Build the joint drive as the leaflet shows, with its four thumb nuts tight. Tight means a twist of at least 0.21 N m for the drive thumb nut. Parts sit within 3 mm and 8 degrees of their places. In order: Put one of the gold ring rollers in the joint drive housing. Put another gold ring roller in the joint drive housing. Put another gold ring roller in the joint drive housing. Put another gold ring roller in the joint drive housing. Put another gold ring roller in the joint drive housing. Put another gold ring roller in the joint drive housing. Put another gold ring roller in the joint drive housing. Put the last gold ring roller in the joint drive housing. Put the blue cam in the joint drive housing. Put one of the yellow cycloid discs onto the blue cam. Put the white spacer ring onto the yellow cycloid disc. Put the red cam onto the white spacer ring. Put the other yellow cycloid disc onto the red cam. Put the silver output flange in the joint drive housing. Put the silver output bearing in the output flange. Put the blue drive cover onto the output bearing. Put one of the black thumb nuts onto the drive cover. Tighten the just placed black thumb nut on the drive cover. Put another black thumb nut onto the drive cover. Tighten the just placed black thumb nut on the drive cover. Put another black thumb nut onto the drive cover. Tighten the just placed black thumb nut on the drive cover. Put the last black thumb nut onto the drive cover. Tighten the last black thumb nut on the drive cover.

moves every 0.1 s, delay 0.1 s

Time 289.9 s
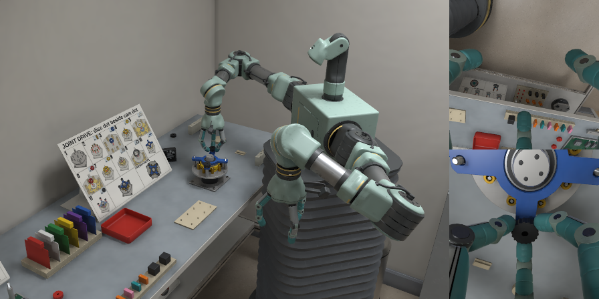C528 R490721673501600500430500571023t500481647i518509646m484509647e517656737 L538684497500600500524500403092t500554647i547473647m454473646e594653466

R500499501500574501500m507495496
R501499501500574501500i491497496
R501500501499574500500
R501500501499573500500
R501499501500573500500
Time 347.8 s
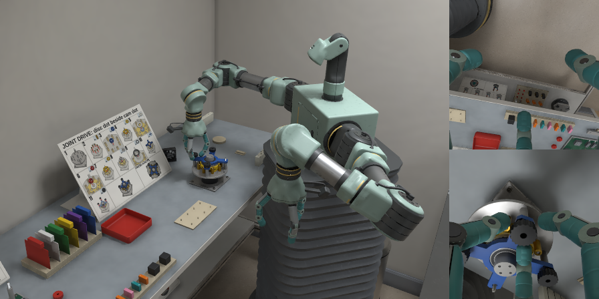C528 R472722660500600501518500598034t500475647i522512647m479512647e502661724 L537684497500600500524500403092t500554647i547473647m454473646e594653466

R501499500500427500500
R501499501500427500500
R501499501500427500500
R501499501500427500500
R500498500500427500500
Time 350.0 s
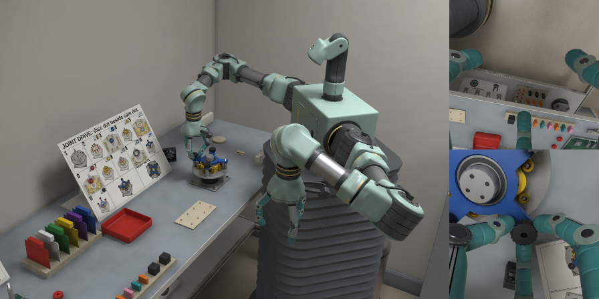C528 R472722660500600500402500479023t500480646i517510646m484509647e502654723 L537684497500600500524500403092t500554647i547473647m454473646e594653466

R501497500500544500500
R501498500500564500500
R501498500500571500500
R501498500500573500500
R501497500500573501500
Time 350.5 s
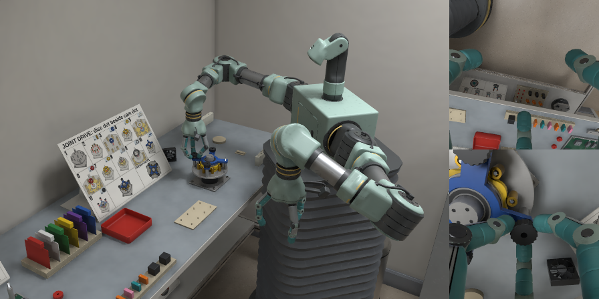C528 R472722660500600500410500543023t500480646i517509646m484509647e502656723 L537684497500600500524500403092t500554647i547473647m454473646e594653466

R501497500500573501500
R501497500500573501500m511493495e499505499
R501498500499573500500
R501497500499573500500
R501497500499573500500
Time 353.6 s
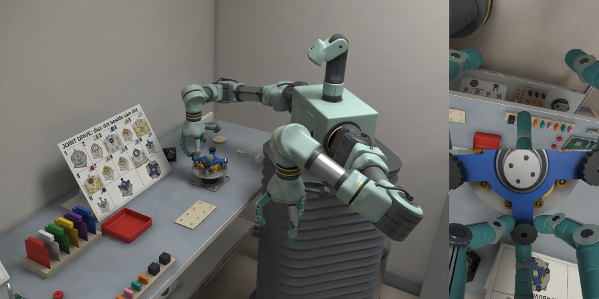C528 R472722660500600500436500423023t500481646i517510647m483509647e501680721 L537684497500600500524500403092t500554647i547473647m454473646e594653466

R501497501500477500500t500498500i501501500m499501500
R501497500500457500500t500497500i502501500m498501500
R501498500500439500500t500496500i503502500m497502500
R501499501500431500500t500497500m497502500
R501499501500428500500i503501500m497502500
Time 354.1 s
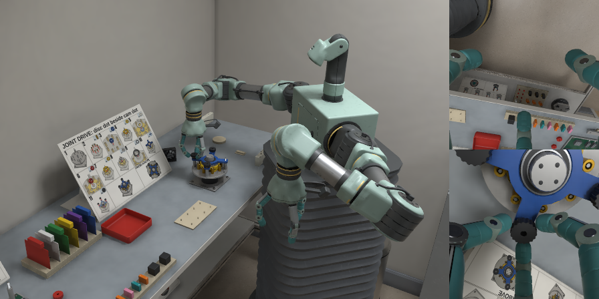C528 R472721660500600500486500401031t500476646i520512647m480511647e501676722 L538684497500600500524500403092t500554647i547473647m454473646e594653466

R501499501500428500500
R501499500500427500500
R501499500500427500500
R501499501500427500500
R501499501500427500500
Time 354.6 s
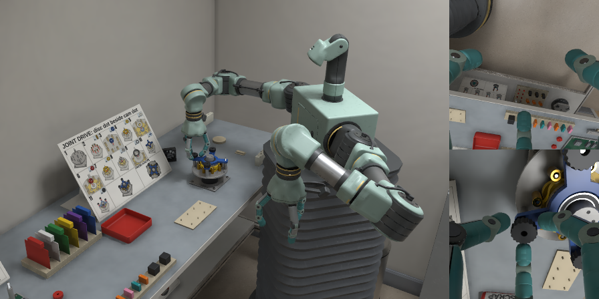C528 R472721659500600500569500428034t500475646i522512647m478512647e501671723 L537684497500600500524500403092t500554647i547473647m454473646e594653466

R501499501500428500500
R501499500500427501500
R501499500500427501500
R501499500500427500500
R501498501500427500500
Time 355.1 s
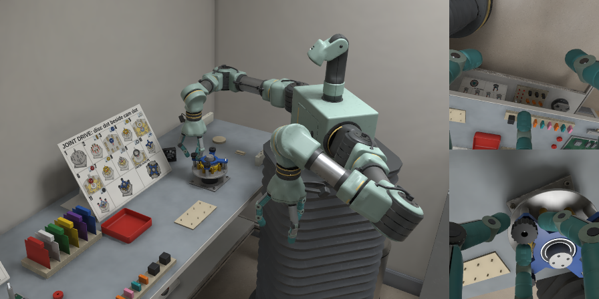C528 R472721659500600500598500519034t500475646i522512647m478512647e501666724 L537684497500600500524500403092t500554647i547473647m454473646e594653466

R501498501500428500500
R501498501500427500500
R501499501500427500500
R501499500500427500500
R501499500500427500500
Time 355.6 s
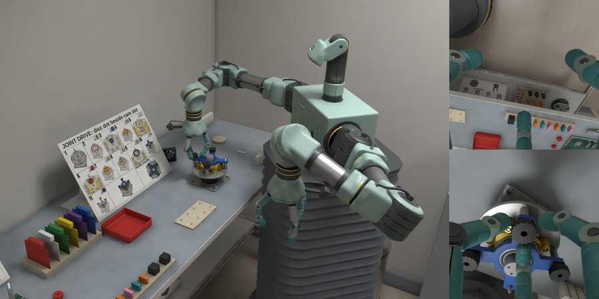C528 R472721660500600500527500596034t500475646i522512647m478512647e502661724 L537684497500600500524500403092t500554647i547473647m454473646e594653466

R501499500500427500500
R501499501500427501500
R501499501500427501500
R501499501500428500500
R501498500500428500500
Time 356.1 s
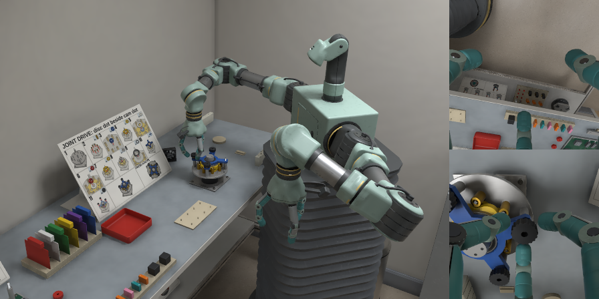C528 R473721660500600500441500581034t500475646i522512647m478512647e502658724 L537684497500600500524500403092t500554647i547473647m454473646e594653466

R501499500501427500500
R501499500500427500500
R501499501500430500500t500504500i496498500m505498499
R501498501500449500500t500505500i495497500m506497499
R501498501500469500500
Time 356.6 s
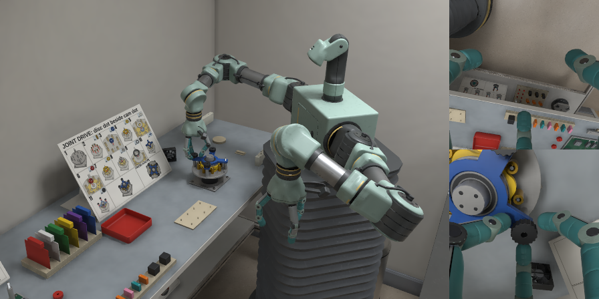C528 R473721659500600500400500496030t500477646i520512647m480511647e502655723 L537684497500600500524500403092t500554647i547473647m454473646e594653466

Rt500505500i495497500m505498500
Rt500501499i497498498m503499499
Rt500504498i493495496m507497497
Rt500507496i489493494m511495494
Rt500509496i489493494m512494494
Rt500508497
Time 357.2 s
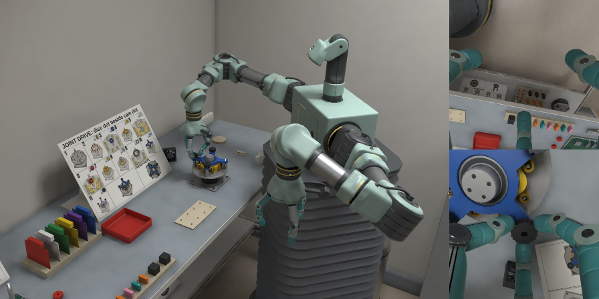C528 R473721660500600500402500478024t500480646i517510647m483509646e502654723 L537684497500600500524500403092t500554647i547473647m454473646e594653466

R501499500500512500500m511495495
R501499500500534500500e499501500
R501499500500554500500
R501499500500567500500
R501499500500571500500t500505498i492497497m507495497
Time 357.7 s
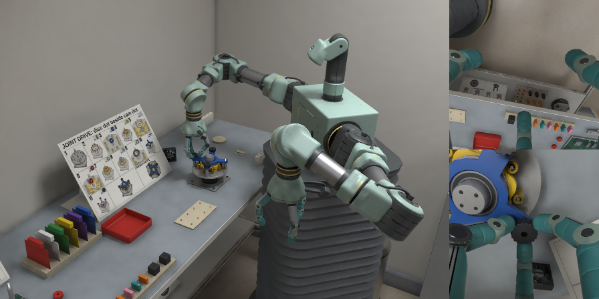C528 R473721660500600500401500514023t500481646i517509646m483510646e502654723 L537684497500600500524500403092t500554647i547473647m454473646e594653466

R501499500500573501500i491497496m508494496
R501499501500573501500t500506497i489496495m509493495
R501499501500574501500t500507497i488495495m510493495
R501499501499574500500
R501499500499574500500i488496495
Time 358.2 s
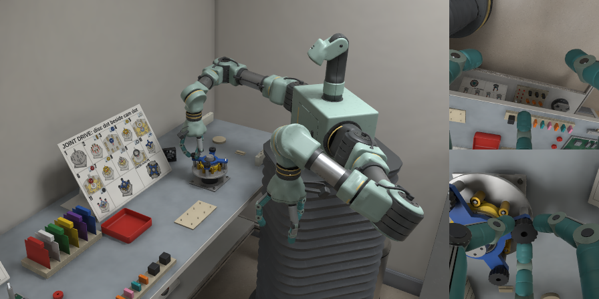C528 R473721660500600500458499591023t500481646i517509646m483510646e502658723 L537684497500600500524500403092t500554647i547473647m454473646e594653466

R501499500499573500500
R501499500500573500500
R501499500500573500500
R501499500500573500500
R501499500500573500500
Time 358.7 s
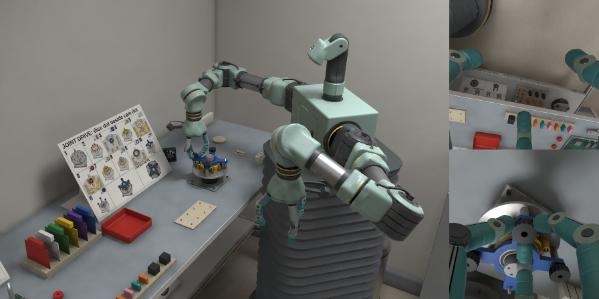C528 R472721660500600500554500584023t500481646i517509646m483510646e502662724 L537684497500600500524500403092t500554647i547473647m454473646e594653466

R501499501500573500500m509492495
R501499501500573500500
R501499500500573500500
R501499500500573500500
R501499500500574500500
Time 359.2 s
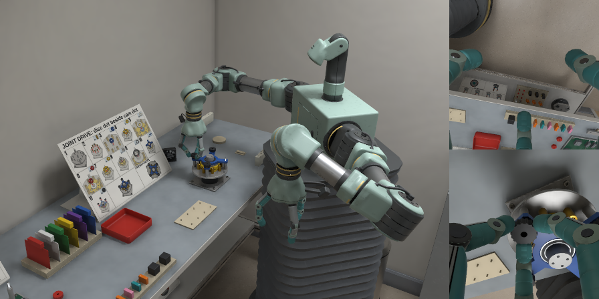C528 R473721660500600500600500499023t500481646i517509646m483510646e501667723 L537684497500600500524500403092t500554647i547473647m454473646e594653466

R501499500500574501500
R501500500500574501500
R501500500500573501500e500511499
R501500501499573500500
R501499501499573500500
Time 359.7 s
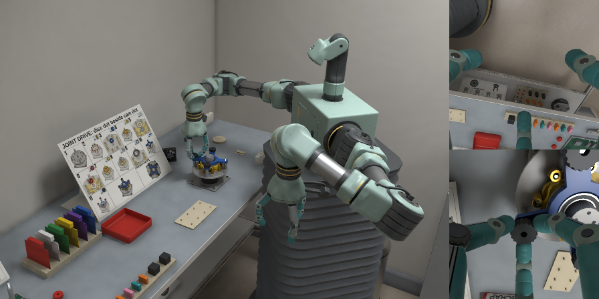C528 R473721660500600500552501415023t500480646i517509646m483509646e501672723 L537684497500600500524500403092t500554647i547473647m454473646e594653466

R501500501499573500500
R501499500500573500500
R501499500500573500500
R501500501500561500500
R501500501499540500500
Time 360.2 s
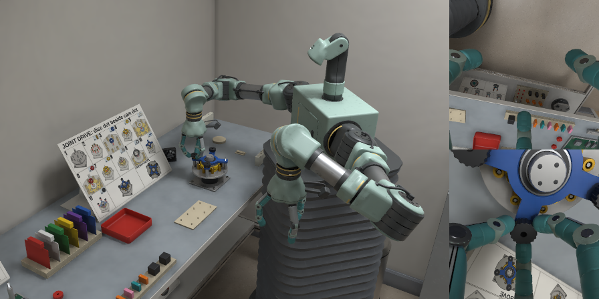C528 R473722660500600500457500410023t500480646i517509646m483509646e501677722 L537684497500600500524500403092t500554647i547473647m454473646e594653466

hold
R501499501500506500500
hold
hold
R501499501500499500500t500506498i492497497m507494497
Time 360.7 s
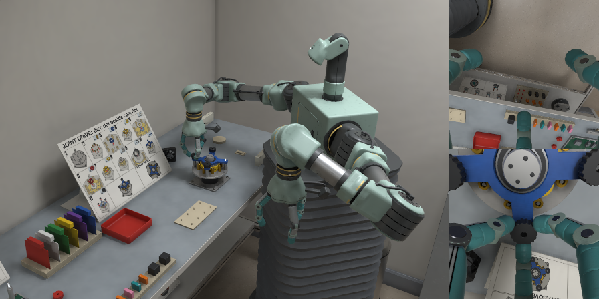C528 R473722660500600500435500424023t500480646i517509646m483509646e502680721 L537684497500600500524500403092t500554647i547473647m454473646e594653466

R501499501500495500500t500502499i497499499m503498499
R501499501500477500500t500499500i501500500m499500500
R501500501500457500500t500498500i502501500m498501500
R501500501500439500500t500497500i503501500m498502500
R501500500500431500500t500497500i502501500m498502500
